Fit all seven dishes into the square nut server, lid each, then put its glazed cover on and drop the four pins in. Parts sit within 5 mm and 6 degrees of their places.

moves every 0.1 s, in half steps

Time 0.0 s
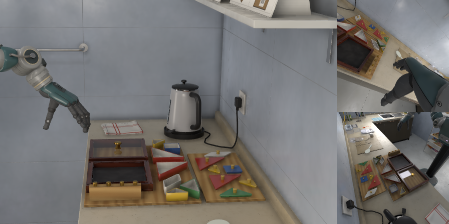C516 R426619627500600500600500498096t515488623i521606624m504606625r487607622l472604602e336559578

R499498503
hold
Ri501500500r500489501l500498501
Ri502500500m501500500r500458494l502476507
Rm502500500r502437467l506446496
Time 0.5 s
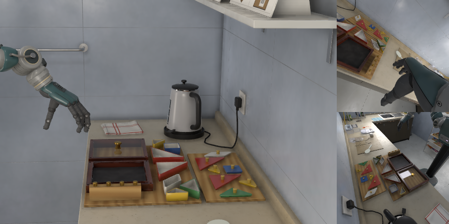C516 R426619627500600500600500498096t515488623i523605624m505606625r487574619l473587608e336559578

Rm502500500r503452448l507440467
Ri501500500l505464455
Rl501491467
Rl500501486
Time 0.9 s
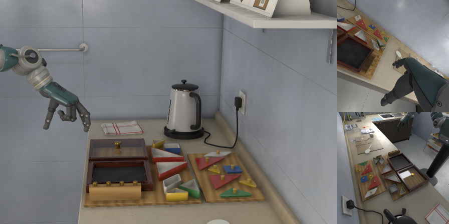C516 R426619627500600500600500498096t515488623i524605624m506606625r490540571l479538564e336559578

Rr500500498l500501496
R497500503r500500496l500501497
hold
Re500498496
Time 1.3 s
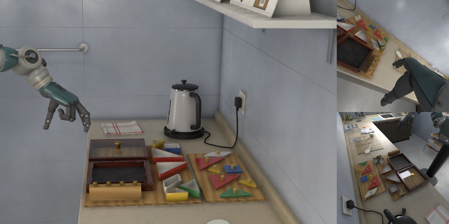C516 R426619627500600500600500498096t515488623i524605624m506606625r490540567l478539560e336559578

R498500501e502492495
Re504488494
Re504486494
Re507484495
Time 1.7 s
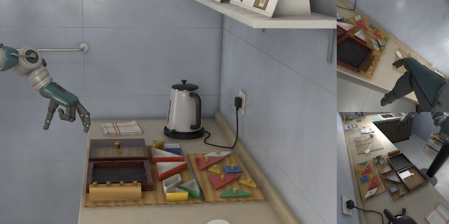C516 R426619627500600500600500498096t515488623i524605624m506606625r490540567l478539560e337556577

Re508480494
Re508478494
Re510474494
R497502503e512474493
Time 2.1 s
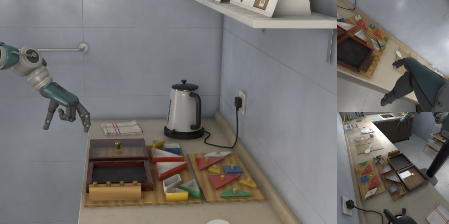C516 R426619627500600500600500498096t515488623i524605624m506606625r490540567l478539560e339551577

Re515472494
Re515472494
Re515472494
Re515474494
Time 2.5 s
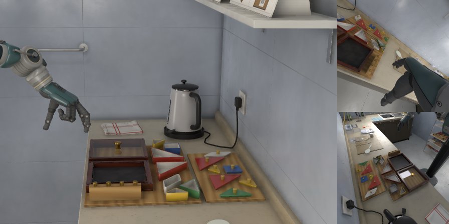C516 R426620627500600500600500498096t515488623i524605624m506606625r490540567l478539560e342544576

Re515476494
Re515476494
Re517476493
Re518476492
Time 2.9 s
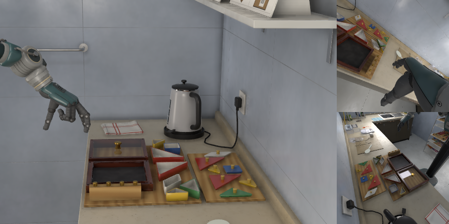C516 R426620627500600500600500498096t515488623i524605624m506606625r490540567l478539560e346538575

Re518476492
Re519478494
Re517480495
Re516482496
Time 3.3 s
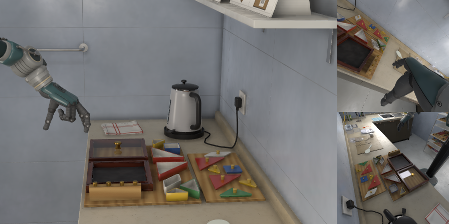C516 R426620627500600500600500498096t515488623i524605624m506606625r490540567l478539560e350533574

R498498501e513486495
Re511488495
Re509490496
hold
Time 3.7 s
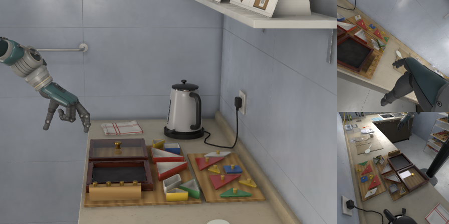C516 R426620627500600500600500498096t515488623i524605624m506606625r490540567l478539560e353530574

Re506494498
hold
hold
hold
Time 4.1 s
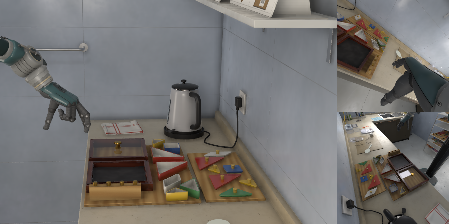C516 R426620627500600500600500498096t515488623i524605624m506606625r490540567l478539560e354529574

hold
hold
B503499503
B510497510
B520493519
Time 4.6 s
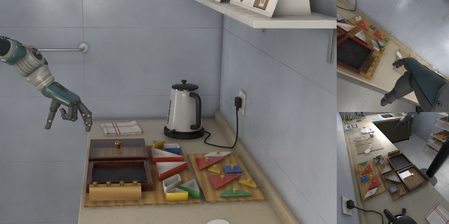C516 R429619628500600500600500500096t515488623i524605624m506606625r490540567l478539560e356529573

R503500501498500501500 B530490529
B539488537
R505502502 B546487544
B551486548
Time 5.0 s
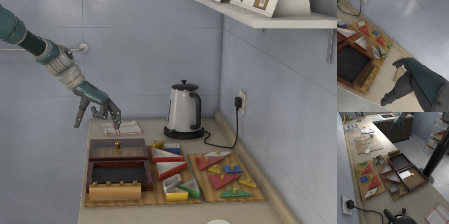C516 R448619634500600500600500509096t515488623i524605624m506606625r490540567l478539560e382529574

B554485551
B555484552
B554485551
B551486549
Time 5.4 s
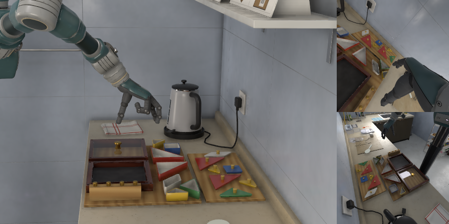C516 R481620651499600500597501525096t515488623i524605624m506606625r490540567l478539560e421528579

B546487544
B539488538
B531490530
B522493522
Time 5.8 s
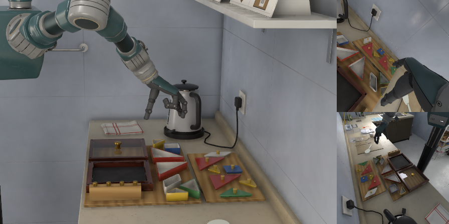C516 R499620664500600500594501535096t515488623i524605624m506606625r490540567l478539560e449529587

B513496513
hold
hold
hold
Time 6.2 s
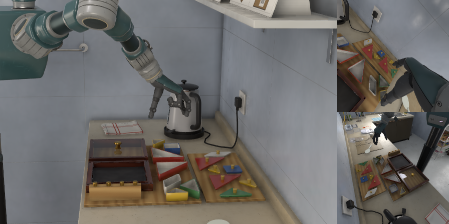C516 R501619665500600500593500536096t515488623i524605624m506606625r490540567l478539560e455529588

hold
hold
hold
hold
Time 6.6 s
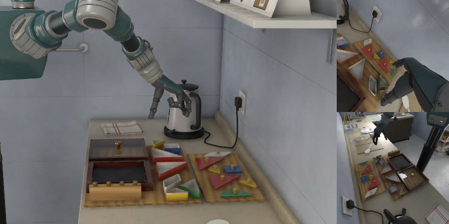C516 R502620665500600500593501536096t515488623i524605624m506606625r490540567l478539560e455529589

hold
hold
R501498497
R510496487499504498500
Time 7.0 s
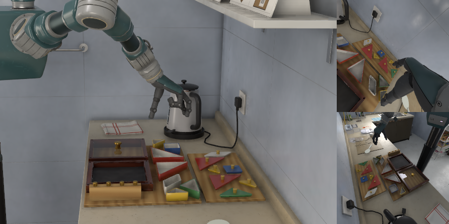C516 R502619665500600500593500536096t515488623i524605624m506606625r490540567l478539560e455529589

R520494470500508494500
R530494453499514492500
R536494435500518489500
R541496422499522487500
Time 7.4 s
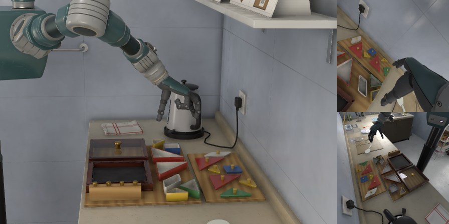C516 R509618654506600499596495526096t515488623i524605624m506606625r490540567l478539560e450533583

R542502413499522487500
R540512409498524490500
R533524413499526492500e452588457
R525540420500526496500e453604465
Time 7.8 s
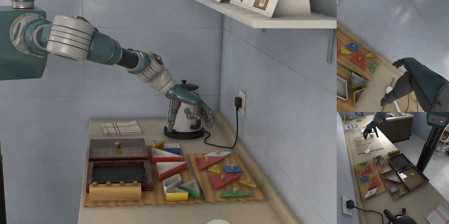C516 R517620638512599498599489511096t515488623i524605624m506606625r490540567l478539560e440546573

R519554438502522499500e460618478
R514566462503516501500e473620492
R511576489502512504500e489622509
R511580515502508506500e499620522
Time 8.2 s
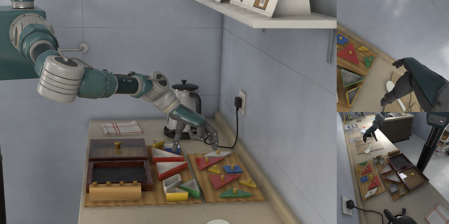C516 R521636628510600498600490498096t515488623i524605624m506606625r490540567l478539560e434571571

R511576541502502506500e511614537
R508572562502498506500e517602545
R506562578502494506500e524590553
R507550588502490504500e530576557
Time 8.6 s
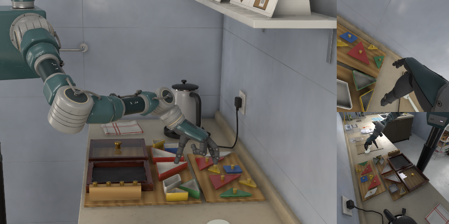C516 R523650641505600500600495500096t515488623i524605624m506606625r490540567l478539560e438593580

R507538588500488504500e530564557
R506526582499488503500e529550553
R503518570498490501500e525536544
R501510554500492500500
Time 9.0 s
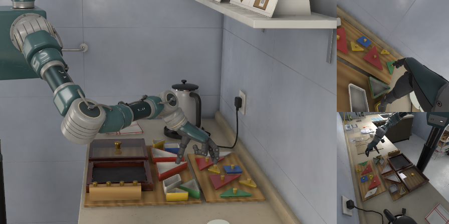C516 R525655657503600500600497507096t515488623i524605624m506606625r490540567l478539560e444604591

R499504535
R498500516500498500500
hold
R498498501
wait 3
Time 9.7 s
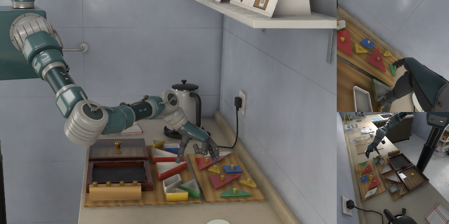C516 R525656660503600500600497509096t515488623i524605624m506606625r490540567l478539560e445606594

R496498502
R494496502
hold
R496498502
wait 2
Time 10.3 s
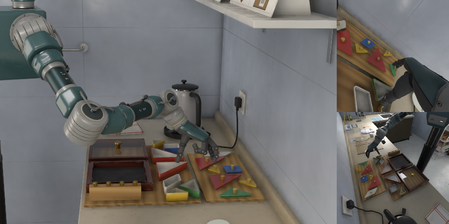C516 R525655660503600500600497509096t515488623i524605624m506606625r490540567l478539560e445606594

R497520499t500504501i500493501m500496500
R497540497t500509501i500488501m500491500
R495552498t500511501i500486500m500488500
R495548498499500498500t500513500i500489500m500488500
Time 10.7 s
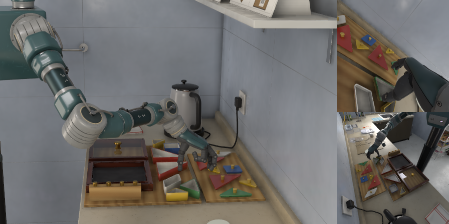C516 R525663660503600500600497509080t515498624i524591625m506595625r490540567l478539560e444608595

R496538500t500512500i500488500m500488500
R497524499t500512500i500487500m500488500
R498512501t500513500i500488500m500488500
Rt500511500i500488500m500488500
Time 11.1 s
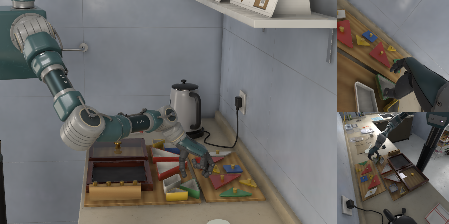C516 R525668659503600500600497509048t515514624i524575625m506580625r490540567l478539560e442610596

Rt500510500i500488500m500488500
Rt500509500i500488500m500488500
Rt500510500i500495500m500488500
Rt500510500i500496500m500495500
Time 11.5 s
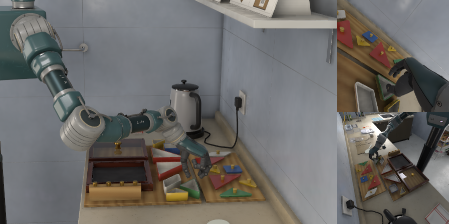C516 R525668659503600500600497509023t515526625i524563626m506564626r490540567l478539560e442610596

Rt500504500m500495500
Rt500504500
R498500501t500507498i499495499m500495498r500500499l501500499
R498510501t500502499i500499499m500499499l501500500
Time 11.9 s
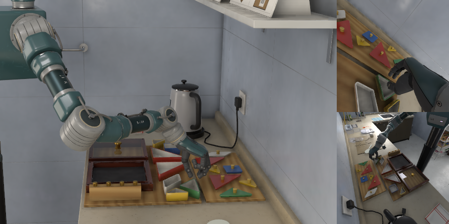C516 R525668659503600500600497509011t515534624i523559625m506560624r490540566l479539559e442610596

R499522503t499500500i500501500m500501500
R501530502t500498501
R501532502
R499528503
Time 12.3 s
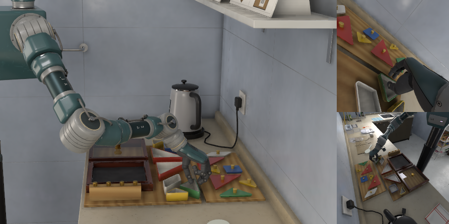C516 R525675660503600500600497509014t515532624i524561625m506561625r490540566l479539560e442613598

R496522502
R498510501
hold
hold
Rt500503500i500498500m500498500
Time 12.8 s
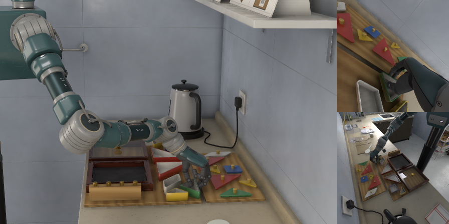C516 R525677660503600500600497509014t515532624i524561625m506561625r490540566l479539560e441614599

Rt500505500i500495500m500496500
Rt500505500m500496500
Rt500505500i500495500m500496500
Rt500504500i500495500m500495500
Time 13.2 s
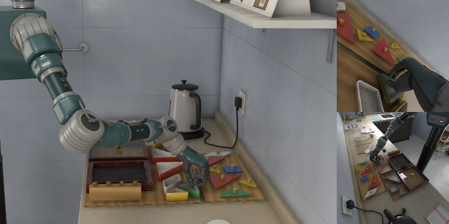C516 R525677660503600500600497509003t515538624i524556626m506556625r490540566l479539560e441614599

Rt500504500i500495500m500495500
R498496501t500501500i500498500m500498500
R498488501t501516493i498492496m500494496r500501499l500500499
R498478501t504532483i496485492m499486491r500500497l500500497
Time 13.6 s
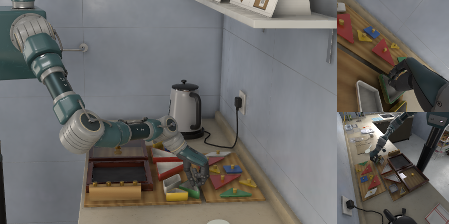C516 R525676660503600500600497509000t515540624i524553625m507554625r490540565l479539559e442614599

R498466501t507542473i495479488m498481487
R497460499t506540475i495480489r500500497l501500497e509480485
R498462501i495479489m497481488r500500497
R496468502r500500497l500500498
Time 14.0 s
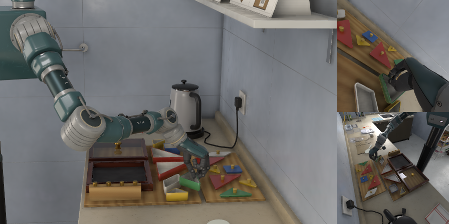C516 R525669659504600500600497509000t515542623i524553625m506554624r490540562l479539556e443611596

R498480501t507539475r500500497l500500498
R498490501
Rr500501497l500501498
hold
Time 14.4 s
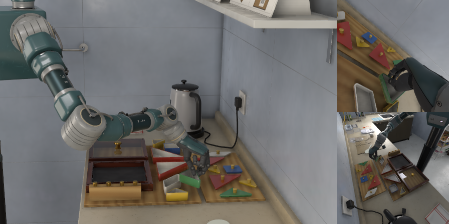C516 R525667659503600500600497509000t515542623i524553625m506554624r491540558l479540553e443610596

R494496502
R480492504500496500500r499501499l500501499
R460486508500490500500
R435486510500484500500
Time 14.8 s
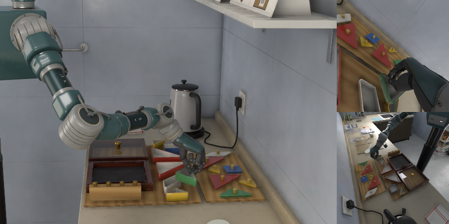C516 R520665660503600500599497513000t515542623i524553625m506554624r490541557l478541552e442609594

R415490514500478500500r500502499l500501499
R394494516498472501500
R379494521498468501500
R369494523499466503500
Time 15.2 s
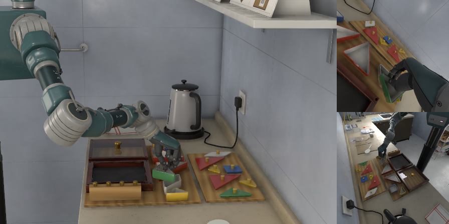C516 R498664664504600500594497533000t515542623i524553625m506554624r490543556l478542551e435603585

R367496523501466502500e471456458
R369498523499466503500e476458463
R369500523499466503500e475466471
R369500523499466503500e473472477
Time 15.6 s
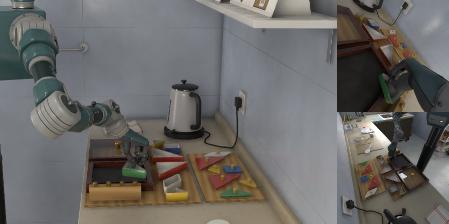C516 R472664668503600500584498554000t515542623i524553625m506554624r490543556l478542551e429596578

R371502524498466501500e474480480
R387502521498470501500
R407504517500476500500
R436506512501482502500
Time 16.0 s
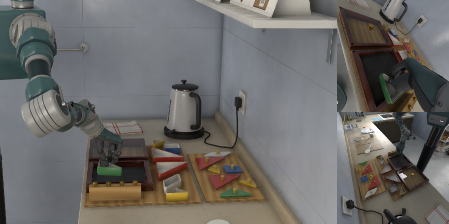C516 R450664671503600500572498570000t515542623i524553625m506554624r490543556l478542551e424594575

R457508507501488502500
R476506506
R486506504498498501500
R495504504498498501500
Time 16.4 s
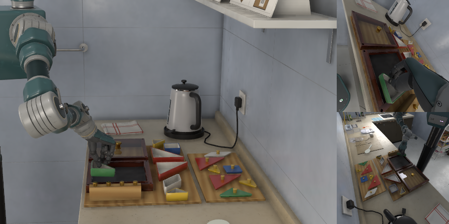C516 R446666672502600500569499573000t515542623i524553625m506554624r490543556l478542551e422595575

hold
hold
R498500501
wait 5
R501500502
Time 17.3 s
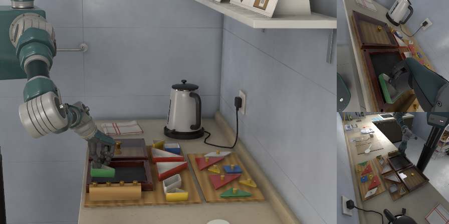C516 R446666672502600500569499573000t515542623i524553625m506554624r490543556l478542551e422595575

hold
hold
hold
R503504503502498495500t508539476i494478488
R506508504503496492500
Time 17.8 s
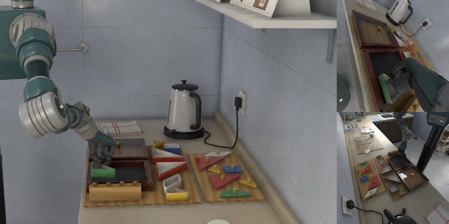C516 R447666672503600500568498573000t515542623i524553625m506554624r490543556l478542551e422595575

R503506503504496494500
hold
hold
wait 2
R498500501
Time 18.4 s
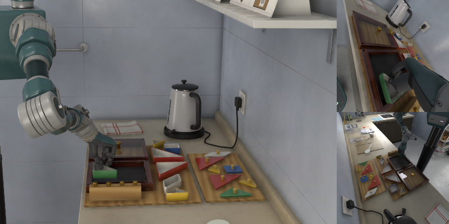C516 R447667673506600502567495574000t515542623i523553625m506554624r490543556l478542551e421595575

R496502502500498500500
R496504502502496499500
R496508502
R498510501
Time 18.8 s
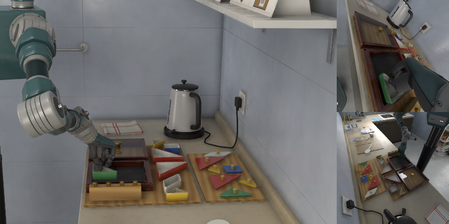C516 R447668672506600503565494575000t515542623i523553625m506554624r490543556l478542551e421595574

R499512503
R499512503
R499510503
R498510501
